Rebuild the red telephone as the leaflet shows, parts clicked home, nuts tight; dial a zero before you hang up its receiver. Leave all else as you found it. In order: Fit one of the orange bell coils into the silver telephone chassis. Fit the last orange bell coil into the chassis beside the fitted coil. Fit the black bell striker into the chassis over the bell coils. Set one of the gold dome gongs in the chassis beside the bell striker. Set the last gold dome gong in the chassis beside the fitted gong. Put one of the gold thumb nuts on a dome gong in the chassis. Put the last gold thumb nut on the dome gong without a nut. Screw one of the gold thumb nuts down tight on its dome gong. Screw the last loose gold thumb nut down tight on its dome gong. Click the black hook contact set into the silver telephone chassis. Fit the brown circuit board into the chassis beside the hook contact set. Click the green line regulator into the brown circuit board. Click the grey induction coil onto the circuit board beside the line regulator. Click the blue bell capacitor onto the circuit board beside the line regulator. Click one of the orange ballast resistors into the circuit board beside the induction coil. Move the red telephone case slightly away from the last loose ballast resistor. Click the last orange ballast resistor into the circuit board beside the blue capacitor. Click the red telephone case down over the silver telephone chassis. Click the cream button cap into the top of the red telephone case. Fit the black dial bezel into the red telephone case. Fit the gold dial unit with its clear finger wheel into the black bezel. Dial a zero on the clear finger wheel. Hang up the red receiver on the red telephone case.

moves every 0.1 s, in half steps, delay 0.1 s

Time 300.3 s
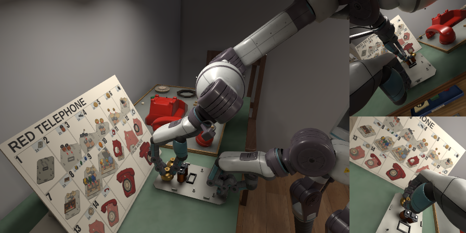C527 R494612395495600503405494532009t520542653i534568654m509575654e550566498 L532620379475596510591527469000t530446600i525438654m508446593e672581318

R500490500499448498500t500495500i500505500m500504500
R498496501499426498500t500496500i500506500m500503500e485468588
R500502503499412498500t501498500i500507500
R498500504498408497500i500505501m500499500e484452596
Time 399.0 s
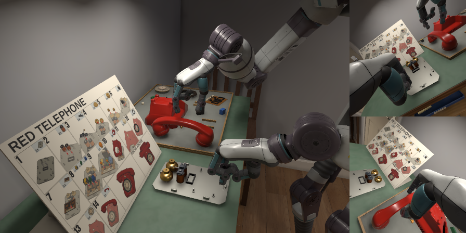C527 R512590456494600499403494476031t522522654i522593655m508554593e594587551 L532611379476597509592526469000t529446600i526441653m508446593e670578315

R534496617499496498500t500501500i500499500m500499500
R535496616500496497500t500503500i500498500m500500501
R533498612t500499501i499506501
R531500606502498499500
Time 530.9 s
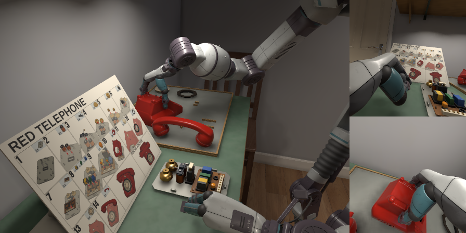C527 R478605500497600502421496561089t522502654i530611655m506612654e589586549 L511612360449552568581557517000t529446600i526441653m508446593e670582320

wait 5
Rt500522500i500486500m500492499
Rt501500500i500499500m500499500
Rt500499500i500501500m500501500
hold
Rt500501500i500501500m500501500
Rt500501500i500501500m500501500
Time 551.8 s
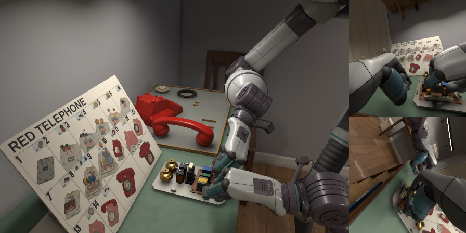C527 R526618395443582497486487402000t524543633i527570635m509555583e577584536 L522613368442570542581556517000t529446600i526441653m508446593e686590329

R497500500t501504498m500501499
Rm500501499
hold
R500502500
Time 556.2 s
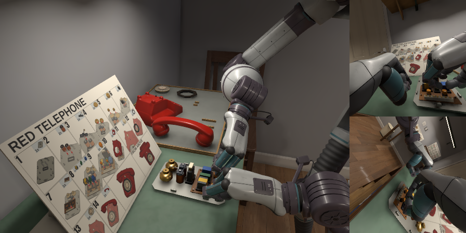C527 R527615395458590495486489402000t524544633i527572635m509555592e570579536 L522613368442570542581557517000t529446600i526441653m508446593e686590329

R496500501498496457500t500503500
R493500500498496457500t500504500i500495500
R493502500498496460500t500504500
R496504501499496471500t500504500
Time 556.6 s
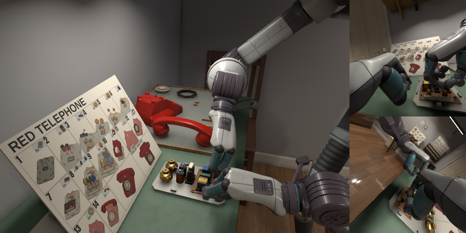C527 R527616395488599493486492401000t524548634i528566635m509555592e563573535 L522613368442570542581557517000t529446600i526441653m508446593e686590329

R497506500500498483500t500502499i500498499
R500514500t500502498i500497498m500500497
R500518500m500499496
R500522500
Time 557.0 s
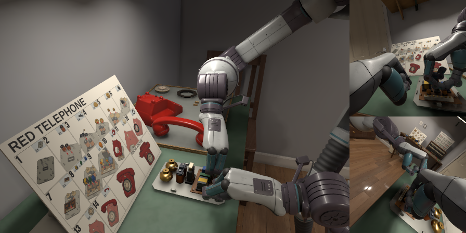C527 R528618395499600493487493401000t524549633i528566635m509555591e563573534 L522613368442570542581557517000t529446600i526441653m508446593e686590329

R500524500t500503499i500497499m500500496
R501530502t501505499i501496499m500500496
R500534503m500500496
R500536503m500500496
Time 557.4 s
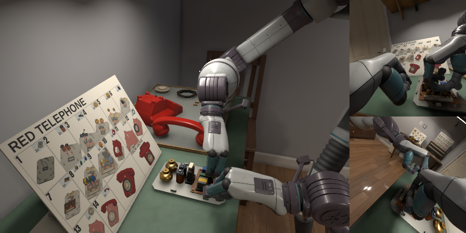C527 R528619395498600492486492401000t524549632i528566634m509554586e563573533 L523613369442570542581557517000t529446600i526441653m508446593e686590329

Rm500500496
hold
Rt500504500m500501497
R500530503
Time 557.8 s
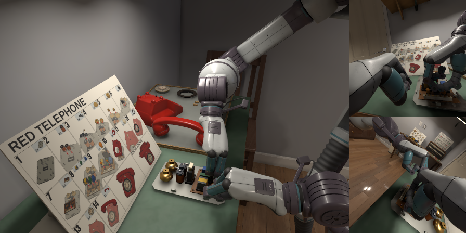C527 R527619395498600492486492401000t525549631i528566633m509555581e563573533 L523613369442570542581557517000t529446600i526441653m508446593e686590329

R500516503t500501501i500499501m500500501
R501498502t500496502i499505502m500500507e495492504
R501480502t499492502i498509502
R500466500i498509501m500500508
R498472501m499500507
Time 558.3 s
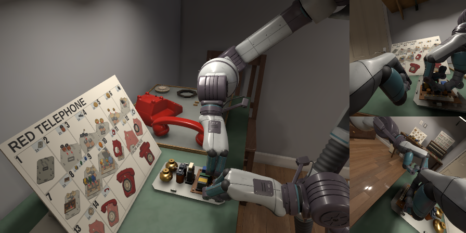C527 R528616395499600493486493401000t524544633i527572635m509555587e562571534 L522613368442570542581556517000t529446600i526441653m508446593e686590329

hold
hold
Rm500500501
hold
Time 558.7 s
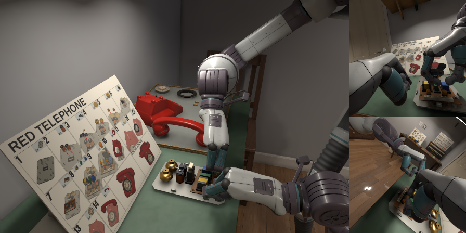C527 R527614395498600493486493401003t524542633i527575635m508554592e561571534 L522613368442570542581557517000t529446600i526441653m508446593e686590329

hold
R502502499t501500500
hold
hold
hold
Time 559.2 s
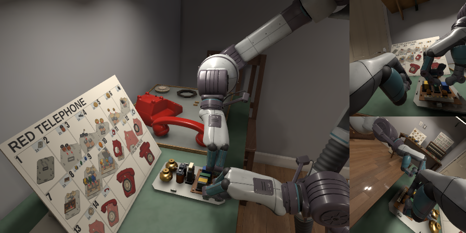C527 R527614395499600493487493401003t524541633i526575635m508554593e561571534 L522613368442570542581557517000t529446600i526441653m508446593e686590329

R500484503
R499464506
R491434519500498500500
R481416539500494500500
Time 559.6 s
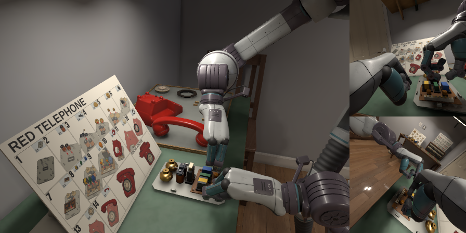C527 R527606397498600493487493401003t524541633i527575635m508554593e559568535 L522613368442570542581557517000t529446600i526441653m508446593e686590329

R467414566501484502500
R457428591502474503500
R449448607502466506500
R442464614500462507500
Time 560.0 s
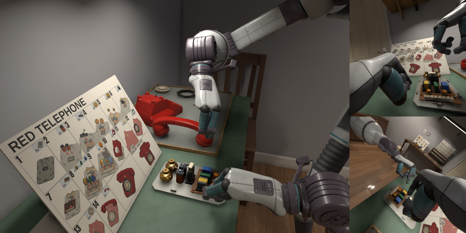C527 R518590415496600493504493400003t524541633i527575635m508554593e556555549 L522613368442570542581557517000t529446600i526441653m508446593e686590329

R442478617500462507500
R442482620502462506500
R442486620501460504500
R440486621499460506500
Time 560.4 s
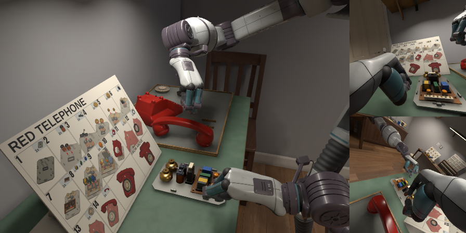C527 R506586440492599491533494406003t524541633i527575635m508554593e558546561 L522613368442570542581557517000t529446600i526441653m508446593e686590329

R440488621500462507500
R440488621500462507500e501464529
R440488621498460507500e499464523
R441488623498460507500
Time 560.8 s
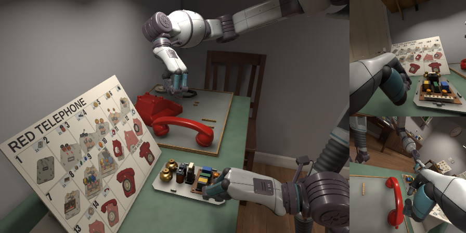C527 R494583465490599486559495419003t524541633i526575635m508554593e559539568 L522613368442570542581557517000t529446600i526441653m508446593e686590329

R441492623499462506500
R442500620499466506500
R444512610501476504500
R454526596501484502500e493488500
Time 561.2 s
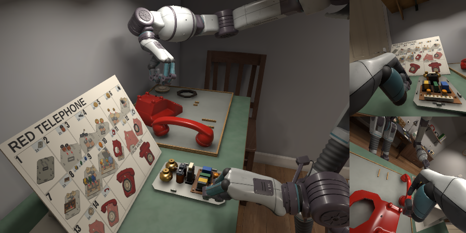C527 R482583490490598481576496436003t524541633i526575635m508554593e559535570 L522613368442570542581557517000t529446600i526441653m508446593e686590329

R469534562501492502500
R484534532
R495522511
R500508503
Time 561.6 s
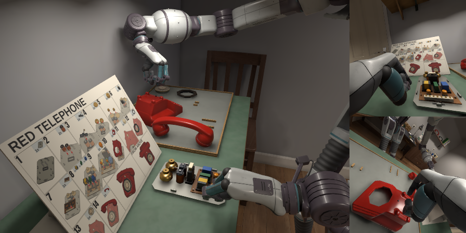C527 R477589499490598481579496439003t524541633i527575635m508554593e558535569 L522613368442570542581557517000t529446600i526441653m508446593e686590329

hold
hold
hold
Rt500496505i499506507m500500505
Rt500481516i498522518m499503524
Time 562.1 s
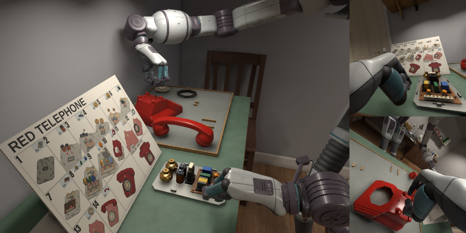C527 R477589499490598481579497438005t524540634i526577637m508554594e558535569 L522613368442570542581557517000t529446600i526441653m508446593e686590329

Rt501465520i501541519m498529550
Rt500454513i504542510m497566554
Rt499464503i505531500m499564535
Rt497479498m500548511
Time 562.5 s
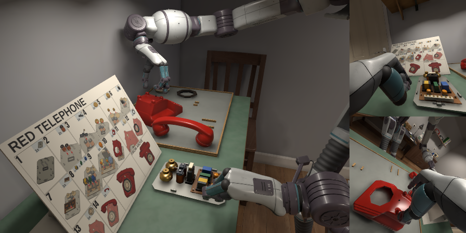C527 R477589499490598481579497438102t524495654i528624655m506609654e558535569 L522613368442570542581557517000t529446600i526441653m508446593e686590329

Rm500521500
hold
Rt499499500
R500508500t499504501i500496501m500496500
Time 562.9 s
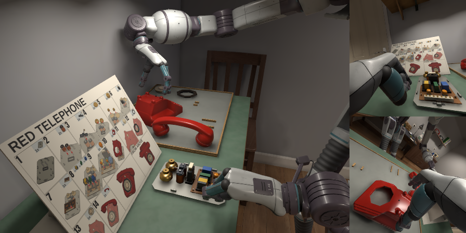C527 R477589499490598481579497438119t522486652i529630653m506630654e558535569 L522613368442570542581557517000t529446600i526441653m508446593e686590329

R502522499
R504540499502498499500
R504554499502496499500
R504558499
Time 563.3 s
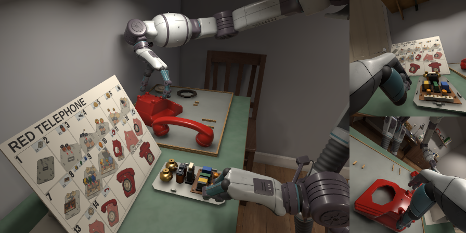C527 R478597499490598482580497440114t521491653i529626654m506625654e558538568 L522613368442570542581557517000t529446600i526441653m508446593e686590329

R502548499
R500530500
R500520500500500500500
R502514499
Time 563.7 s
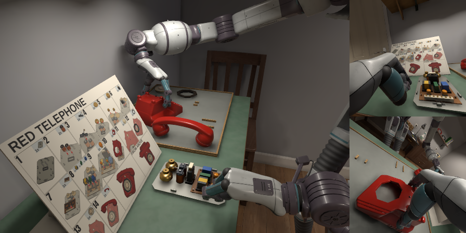C527 R478604499491598482580496440114t521491653i529626654m506625654e559541566 L522613368442570542581557517000t529446600i526441653m508446593e686590329

hold
R500502500
Rt500502500i500498500m500498500
Rt500506500i500494500m500495500
Rm500495500
Rt500505500i501495500m500495500
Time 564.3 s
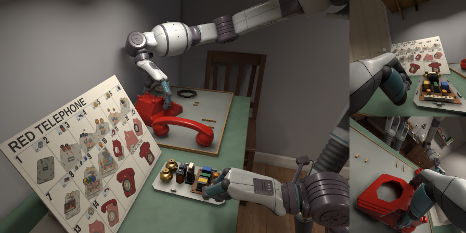C527 R478605499491598482580496440106t521495653i529621655m506622654e559542566 L522613368442570542581557517000t529446600i526441653m508446593e686590329

Rt500506500i501495500m500495500
Rt500506500i500494500m500495500
Rt500506500i500494500m500495500
Rt500499500i500494500m500495500
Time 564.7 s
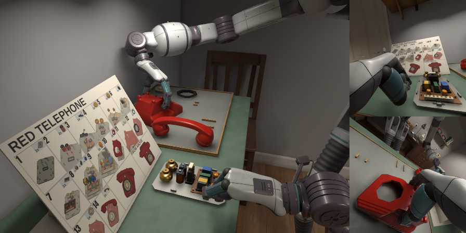C527 R478605499491598482580496440094t521501653i530615654m506616654e559542566 L522613368442570542581557517000t529446600i526441653m508446593e686590329

Rt500499500i500499500m500495500
Rt500515501i500491501
Rt501534499i499482501m500493500
Rt503548495i499472499m500488499
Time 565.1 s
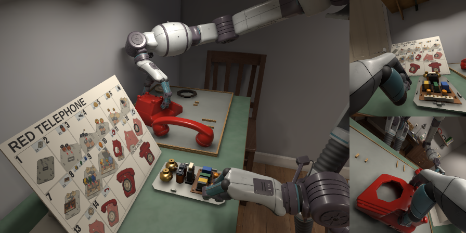C527 R478605499491598482580496440091t521501653i530612655m506613654e559542566 L522613368442570542581557517000t529446600i526441653m508446593e686590329

Rm500487499
Ri500471499m500486499
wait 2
R500490500
R500480500
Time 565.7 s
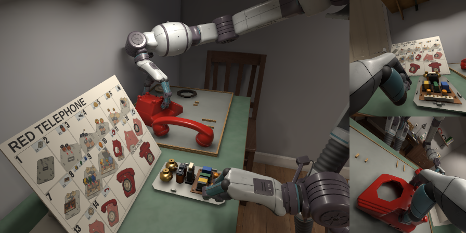C527 R478605499491598482580497440089t521504653i530613655m506613655e559541566 L522613368442570542581557517000t529446600i526441653m508446593e686590329

R500466500e497482510
R503456498
R512434486500502500500
R520420470500504500500
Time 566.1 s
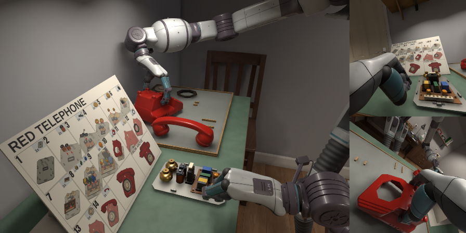C527 R479597498491598482580497440089t521504653i530613655m506613655e559538569 L522613368442570542581557517000t529446600i526441653m508446593e686590329

R537422448500514500500
R550436426499526498500
R558456410499536498500e523492528
R558472403499542498500e519494523
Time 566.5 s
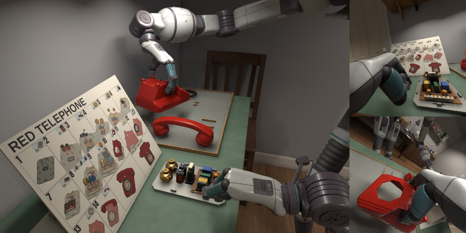C527 R487582486488598484570497429089t521504653i530613655m506613655e562535574 L522613368442570542581557517000t529446600i526441653m508446593e686590329

R555486395499544498500e515504514
R552498392499544498500e508514501
R547500388498544501500e500518490
R543500386498544501500e492522479
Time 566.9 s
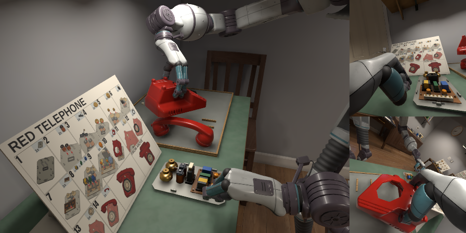C527 R498580464483598490544498410089t521504653i530613655m506613655e564537575 L522613368442570542581557517000t529446600i526441653m508446593e686590329

R539502384497544500500e484528465
R532502382497544500500
R525502382498544501500
R521504380498544501500
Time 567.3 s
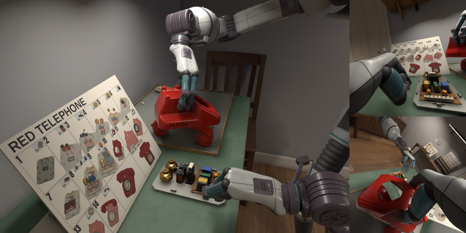C527 R506580440481598497512499401089t521504653i530613655m506613655e559544564 L522613368442570542581557517000t529446600i526441653m508446593e686590329

R514504378498544501500
R510508378498542501500
R506514384500536500500
R501520393500528500500
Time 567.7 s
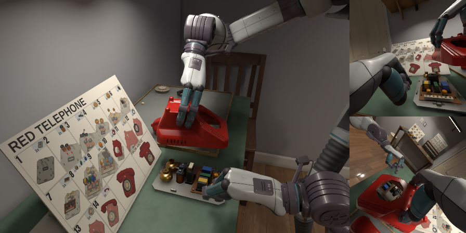C527 R508582415481598503480499402089t521504653i530613655m506613655e552554542 L522613368442570542581556517000t529446600i526441653m508446593e686590330

R499526414500518503500
R498532440500508503500
R498530464
R500524483
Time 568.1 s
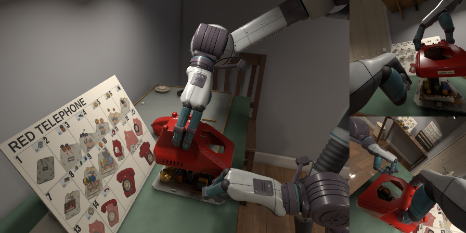C527 R508588398482598505469499405089t521504653i530613655m506613655e550560528 L522613368442570542581556517000t529446600i526441653m508446593e686590329

R498516494
R499510498
R500506500
hold
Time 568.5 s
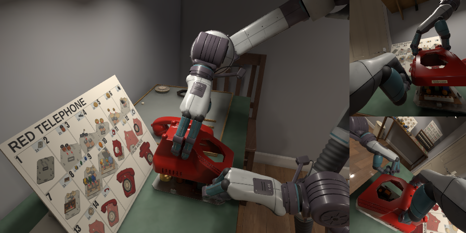C527 R508591397481598505469499405089t521504653i530613655m506613655e551561528 L522613368442570542581557517000t529446600i526441653m508446593e686590329

hold
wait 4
R500496500
hold
hold
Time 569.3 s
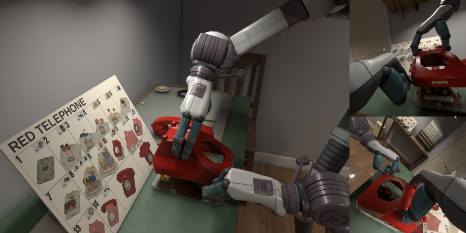C527 R508591397481598505469499405089t521504653i530613655m506613655e551561528 L522613368442570542581557517000t529446600i526441653m508446593e686590329

hold
R500506500
R499514498
R499518498500502500500
